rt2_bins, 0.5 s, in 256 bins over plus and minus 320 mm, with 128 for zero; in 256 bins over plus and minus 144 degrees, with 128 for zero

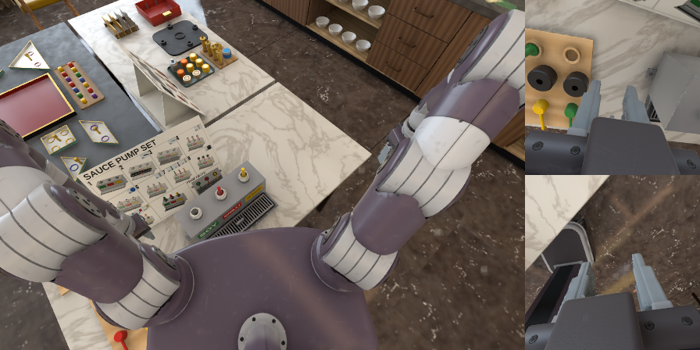R 331 -456 1070, -1 0 -100, 1 -100 0, 48. L 229 330 936, 0 -2 -100, 53 -85 2, 30. Base. Camera 6 -10 1695, 46 -7 -89, -15 -99 0

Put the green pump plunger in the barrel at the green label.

0 128 128 128 128 128 128 123 100 169 114 128 128 128 174 128 128 128
